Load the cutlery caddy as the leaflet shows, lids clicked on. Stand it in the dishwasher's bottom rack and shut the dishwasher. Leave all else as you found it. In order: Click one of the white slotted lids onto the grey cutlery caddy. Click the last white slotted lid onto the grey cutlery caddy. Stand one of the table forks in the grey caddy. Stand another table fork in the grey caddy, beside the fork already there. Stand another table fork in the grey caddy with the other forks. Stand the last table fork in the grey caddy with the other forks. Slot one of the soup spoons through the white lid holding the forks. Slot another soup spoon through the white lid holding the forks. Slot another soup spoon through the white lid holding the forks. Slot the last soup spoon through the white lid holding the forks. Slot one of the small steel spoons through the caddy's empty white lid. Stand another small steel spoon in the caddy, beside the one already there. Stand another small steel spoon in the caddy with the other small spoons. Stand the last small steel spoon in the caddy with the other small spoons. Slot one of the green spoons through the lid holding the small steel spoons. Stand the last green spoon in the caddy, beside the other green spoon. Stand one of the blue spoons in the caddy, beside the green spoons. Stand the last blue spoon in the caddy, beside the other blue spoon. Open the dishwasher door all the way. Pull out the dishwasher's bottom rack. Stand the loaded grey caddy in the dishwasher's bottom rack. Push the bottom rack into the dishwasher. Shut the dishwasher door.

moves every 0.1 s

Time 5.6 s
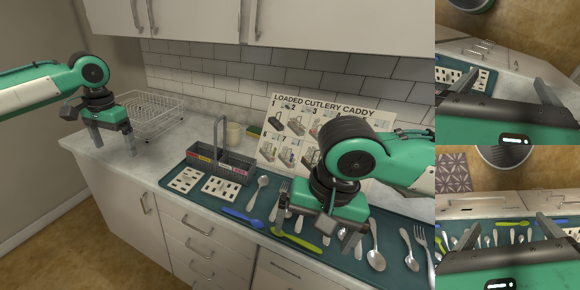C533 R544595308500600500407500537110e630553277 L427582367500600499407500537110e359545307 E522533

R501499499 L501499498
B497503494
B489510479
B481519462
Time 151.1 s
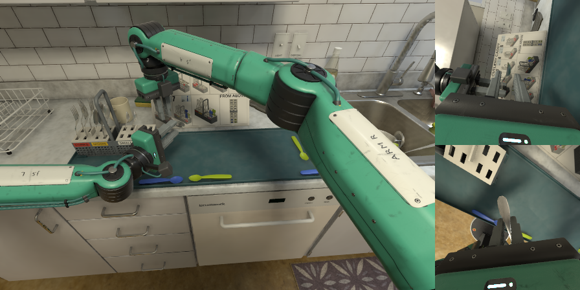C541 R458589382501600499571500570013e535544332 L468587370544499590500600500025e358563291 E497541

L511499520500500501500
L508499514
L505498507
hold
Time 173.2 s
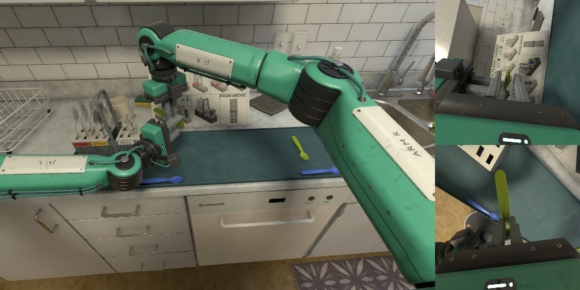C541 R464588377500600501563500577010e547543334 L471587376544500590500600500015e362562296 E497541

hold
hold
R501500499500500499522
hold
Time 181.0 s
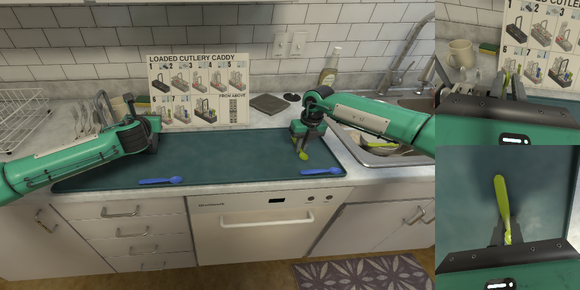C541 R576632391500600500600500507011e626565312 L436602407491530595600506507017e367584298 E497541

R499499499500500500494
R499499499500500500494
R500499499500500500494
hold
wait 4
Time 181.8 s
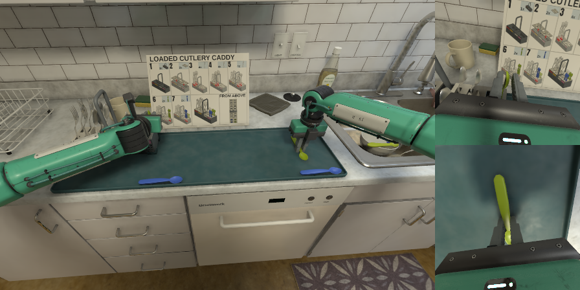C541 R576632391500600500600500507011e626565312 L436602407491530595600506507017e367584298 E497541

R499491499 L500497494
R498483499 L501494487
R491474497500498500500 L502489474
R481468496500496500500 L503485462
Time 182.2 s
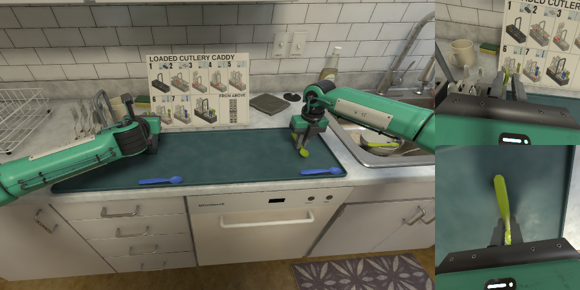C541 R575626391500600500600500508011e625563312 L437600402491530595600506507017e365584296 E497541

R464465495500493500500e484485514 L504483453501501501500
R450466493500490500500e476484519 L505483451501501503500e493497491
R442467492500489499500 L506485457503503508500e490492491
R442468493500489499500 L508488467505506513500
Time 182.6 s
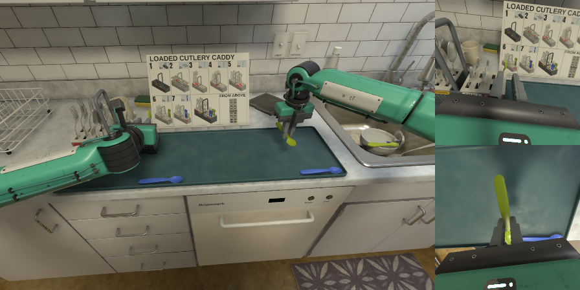C541 R556612389501600500598499521011e618556319 L440593383492527596599511505017e360581291 E497541

R442468493500488500500 L511490478507508519500
R441470492500488501500 L514494485508510523503
R441472492500488501500 L515495489509511524500
R440475492500488500500 L514495489509511524503
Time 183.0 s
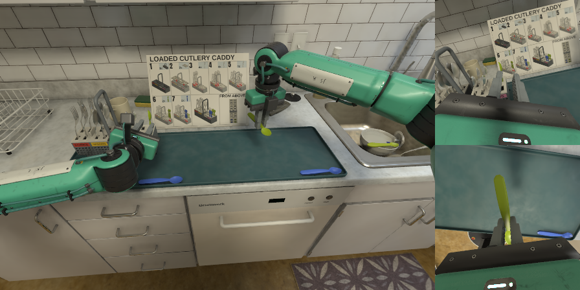C541 R530599386500600500593500538011e603550327 L445590376499515599591542494020e358578289 E497541

R439479492500488500500 L515495488509511525500
R437482492500488500500 L515496488509511525500
R437486492500488500500 L515496488509511525500
R437489491500487500500 L515496488509511525500
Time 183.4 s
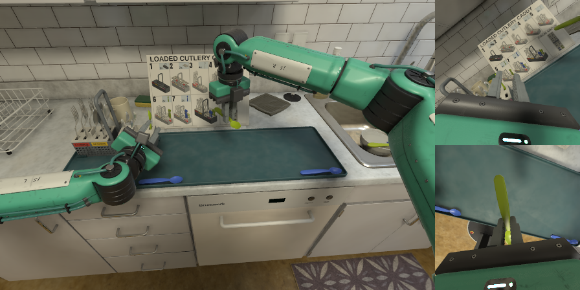C541 R504592383501600500584500554011e582546334 L451589371512504599568573489022e357575288 E497541

R436492491500487501500 L516496488509511525500
R436493491501487501500 L516496488509512525503
R438494492501488500500 L516497488509512525500
R444495492501489500500 L516498488509511524504e497485499
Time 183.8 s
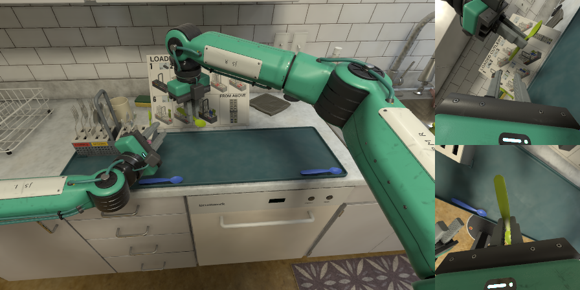C541 R476589380501600500573500569011e557544335 L458588367529499596534593491025e355571286 E497541

R457497494500491501500 L517498491508510522500
R474498496500494501500 L517498495507509520500
R491498498 L517498503505507515500
R499499499 L516498510503505511500
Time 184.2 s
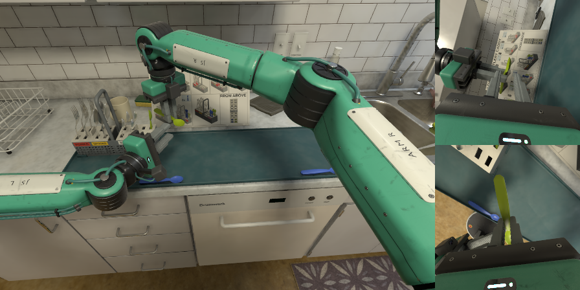C541 R463588378501600499566500575011e545544334 L465587365542499591505600498026e356565288 E497541

L515499518502502506500
L514499522501501502500e515493519
L511499519e513488517
L508498513e511488513
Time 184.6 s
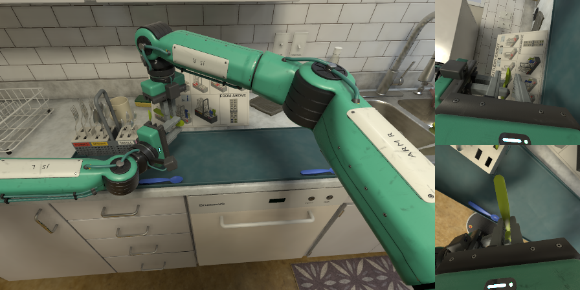C541 R463588378500600499566500575011e544544334 L470587374544500590500600500026e361561295 E497541

L504499506
hold
hold
hold
hold
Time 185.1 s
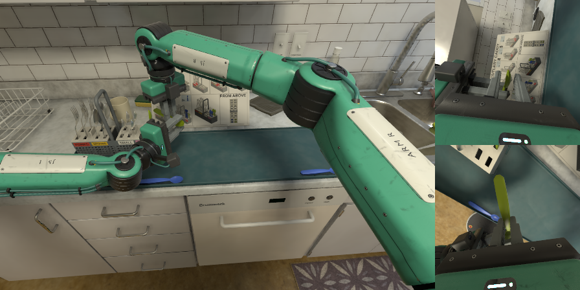C541 R463588378500600499566500575011e544544334 L470587375544500590500600500026e363560297 E497541

L502499499
R502499498 L503499499
R503499498 L503499499
R503499499
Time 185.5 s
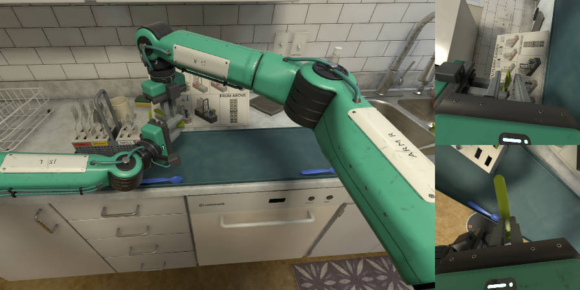C541 R463588378500600500566500575011e545544334 L471587376544500590500600500026e363560297 E497541

L502499499
hold
hold
L501499499500500500474
hold
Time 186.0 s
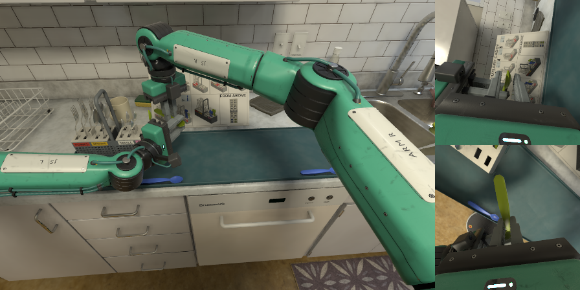C541 R463588378500600499566500575011e545544334 L471587376544500590500600500013e363560297 E497541

hold
hold
R502499499501500500521
hold
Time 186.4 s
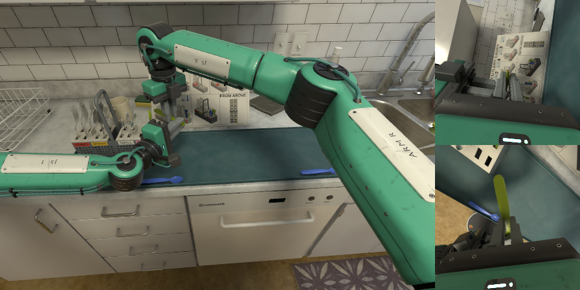C541 R463588378500600499566501575019e545544334 L471587376544499590501600500007e363560297 E497541

hold
hold
R501496498
R501488498
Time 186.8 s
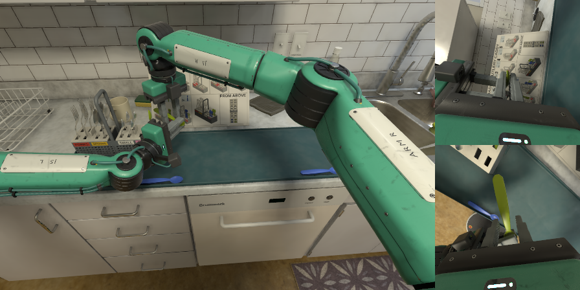C541 R463588378500600500566500575032e545544334 L471587376544500590500600500007e363560297 E497541

R506482499500498500500 L500498496499499499500
R518481500500493500500 L496498490498497494500
R531484501500488500500 L492497485496494487500
R543492503500484500500 L487496484493492480500
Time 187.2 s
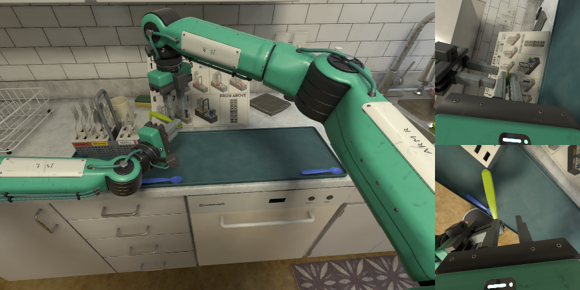C541 R470581379500600500559500581032e551540334 L469587372540499592510599497007e362562296 E497541

R550498504500480500500 L482494488492490476500
R552501504500479500500 L479491498492488475500
R548501503500481500500 L478490505491488475500
R538501503499486500500 L477489507491488474500
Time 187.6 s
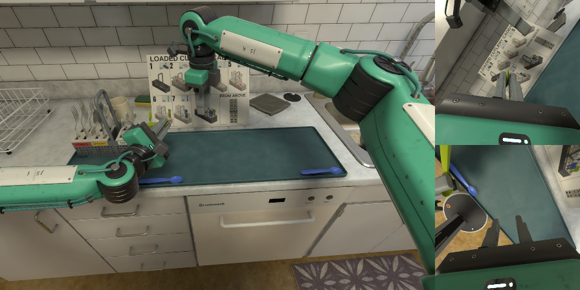C541 R491581381500600501533499595032e571542335 L460584371524500597546588489007e359568292 E497541

R524500501499491500500 L478489507492488474500
R510499499500495499500 L478490507492489475500
L477490507491489475500e499499498
L477491508491489475500
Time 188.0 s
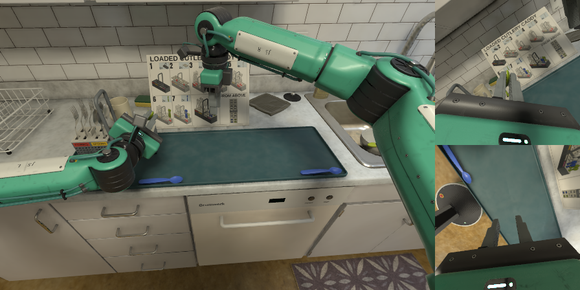C541 R497581381500600500524500597032e575542334 L450580374508506599577562490007e358569290 E497541

R501499499 L478491512492489475500
L479493519492489477500
L478496528492490479500
L477498538493491480500
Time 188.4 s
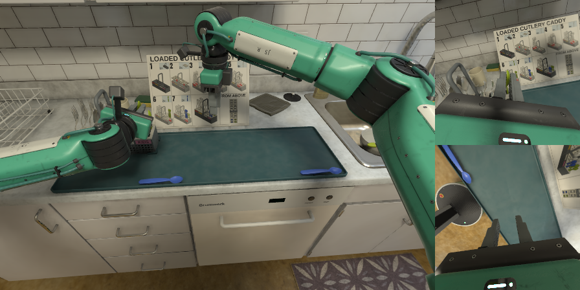C541 R497581381501600500524500597032e575542334 L440577383496518598595531498007e358570290 E497541

L478500544494492482500
L482501543495494486500
L487503538497496490500
L493506530499498495500
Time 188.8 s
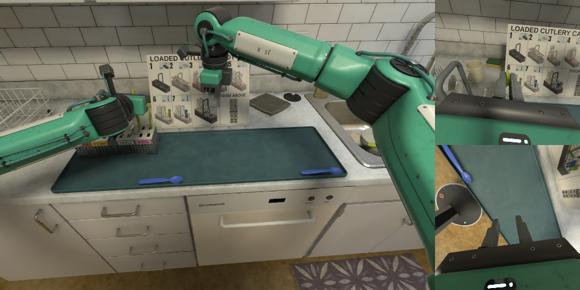C541 R497581381501600500524500597032e575542334 L431579401491527596599509506007e361571294 E497541

L499509519500499499500
L501510508
L502508501
hold
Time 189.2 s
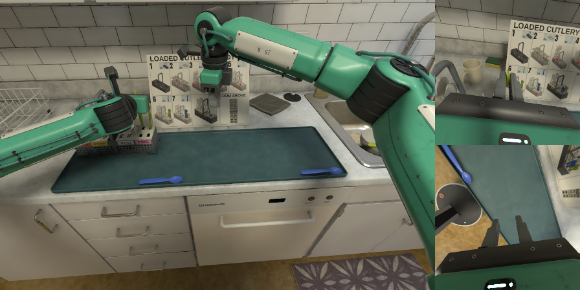C541 R497581381501600500524500597032e575542334 L430583406491527596599508508007e363573296 E497541

L501500499
L501499499
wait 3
L500498498
hold
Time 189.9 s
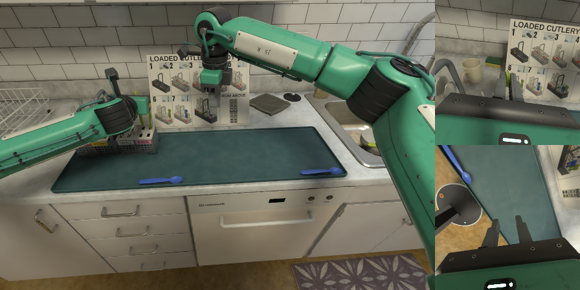C541 R497581381501600500524500597032e575542334 L430584406491527596599508507007e363573296 E497541

hold
hold
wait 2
L501500499501500501500
L501502499
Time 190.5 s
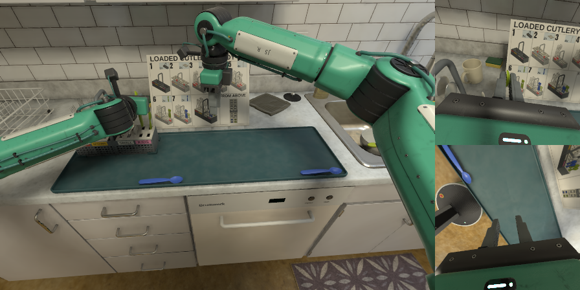C541 R497581381501600500524500597032e575542334 L430584406491526596599509507007e363573296 E497541

L501505499
L501507499
L501507499
L501505499
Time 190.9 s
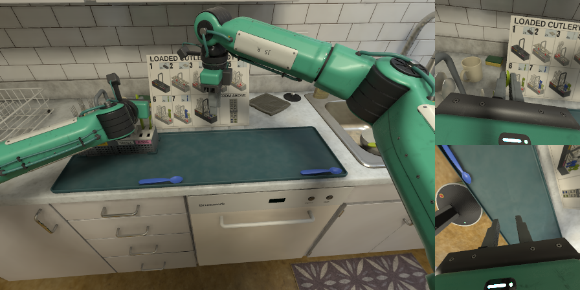C541 R497581381501600500524500597032e575542334 L430587406491526596599509507007e363575295 E497541

hold
hold
hold
L501503499
L501508499
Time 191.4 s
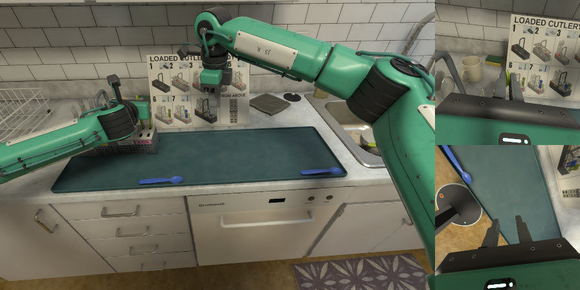C541 R497581381501600500524500597032e575542334 L430588406491526596599509507007e363575295 E497541

L500515499
L499520499499500499500
L500523499
L500521499498500499500e502505501
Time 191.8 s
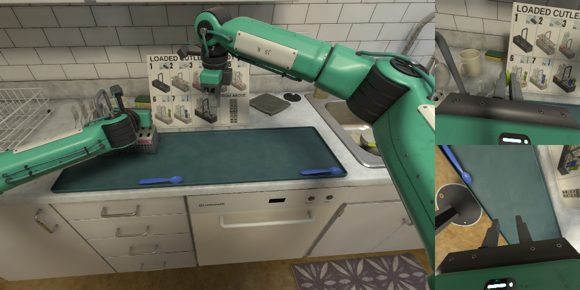C541 R497581381501600500524500597032e575542334 L430596406491527596599508507007e363579295 E497541

L501517499
L500510499499500499500
L501506499
L501501499500500500510
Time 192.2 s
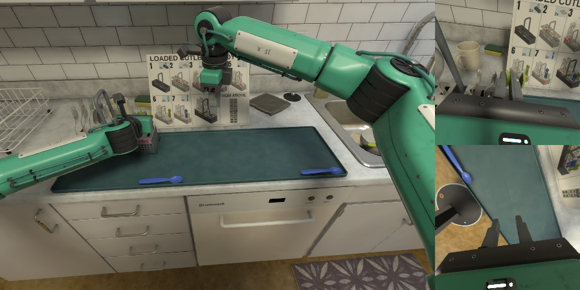C541 R497581381501600500524500597032e575542334 L430602406491529595600507507007e363580294 E497541

hold
L502498499
hold
hold
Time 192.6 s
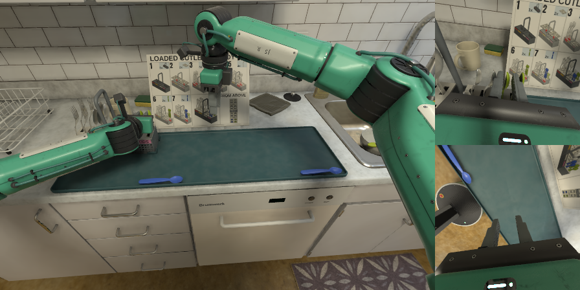C541 R497581381501600500524500597032e575542334 L430602407491529595600507507017e363580295 E497541

hold
L502499499
hold
hold
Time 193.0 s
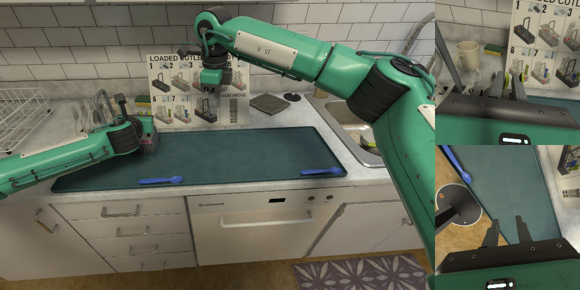C541 R497581381501600500524500597032e575542334 L430602407491529595600507507017e363580295 E497541

hold
R493504493500498501497 L501496494
R482510486500496501493 L502494487
R469518478500493500500 L503489474
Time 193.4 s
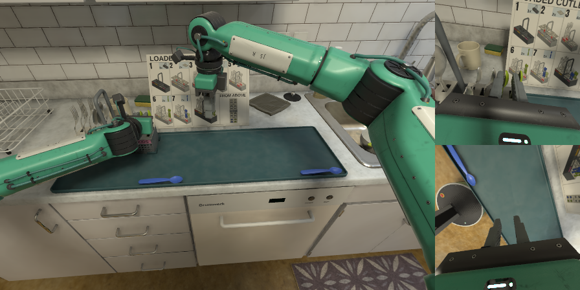C541 R491584377500600500520500598025e574543334 L430600403491529595599507507017e362580294 E497541

R459525473500491500500 L503485461
R456531470500490500500 L501483451
R459535471500490500500 L498484448500500499503
R463540474500491500500 L487489451501500499500
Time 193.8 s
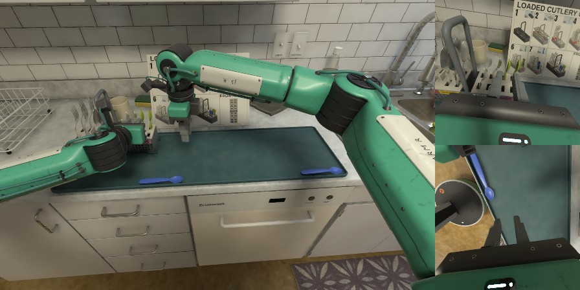C541 R473598366501600500506500600025e563549336 L430594383492529595600506507020e356578286 E497541

R465543476500492501497 L475495458501500498504
R467543477500492501497 L461503465501500497500
R471538480500493500500 L454507471502500496500
R480529485500495500500 L459506477502500497500
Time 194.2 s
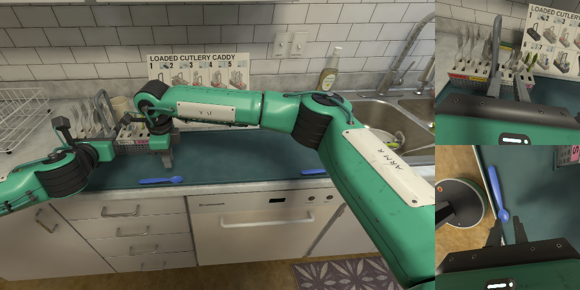C541 R460616357501600500495500600022e551559336 L413596369493527596600501507024e344574264 E497541

R488517490501497501500 L472504483
R496508496 L488502492501501500500
L497500497501500500503
L500499499500500500500
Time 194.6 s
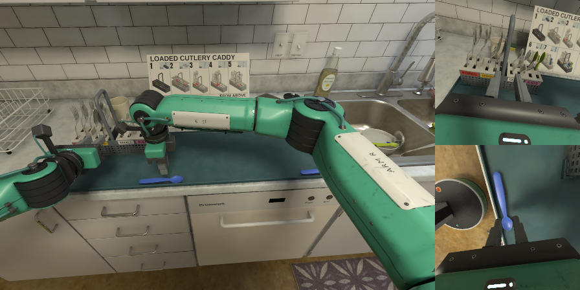C541 R457619356500600500493500600022e549562336 L408597366493526596600500507027e340572254 E497541

L501499499
R501498498
hold
hold
hold
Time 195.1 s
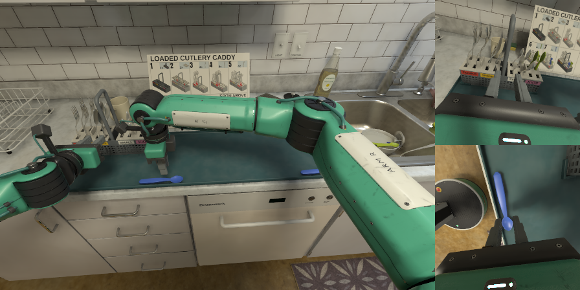C541 R458619356500600500493500600022e549562336 L408597366494526596600500507027e340572254 E497541

hold
R501501499499500503496
R501503499499500506500
R501507499499500510500
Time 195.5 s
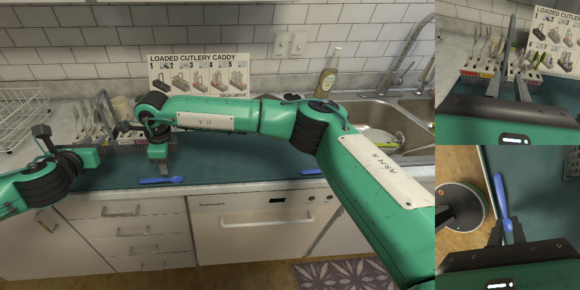C541 R457620356494600499493500600018e551563336 L408597366494526596600500506027e340572254 E497541

R499510499499499513500
R499511499499499515500
R500511499499500514500
R500513499500500510500
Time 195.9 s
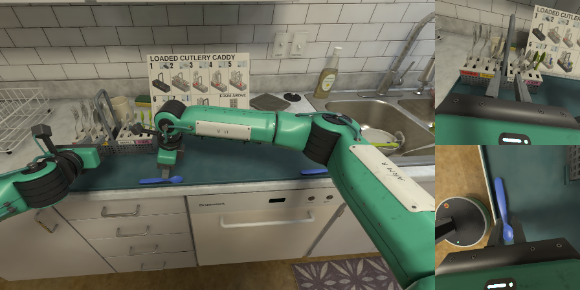C541 R457626356474597498493500600018e561571336 L408597366494526596600500506027e340572254 E497541

R500514498500500506500
R500512499
R501508499500500500500
R501507500501500492500
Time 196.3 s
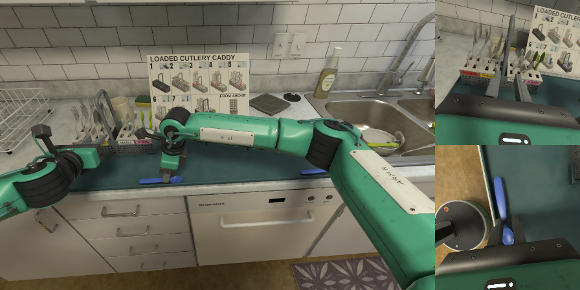C541 R456629356472596498493500600018e563575336 L408597366494526596600500507027e340572255 E497541

R501507502501500484500
R501508502501500480500
R502508502502500481497
R502507502502500488500
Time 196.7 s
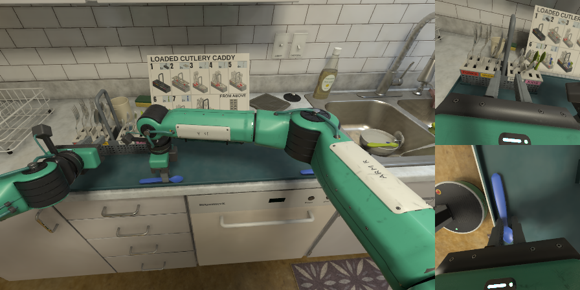C541 R457630356499600499492501600016e549568337 L408597367494526596600500507027e340572255 E497541

R502507502501500496495
hold
R502508503501501500487
hold
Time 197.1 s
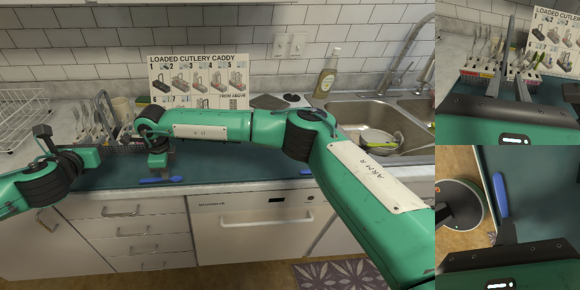C541 R456629357499600499492501600000e547568337 L408597367494526596600500506027e340572256 E497541

hold
R502509503
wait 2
R502509503502500499519
hold
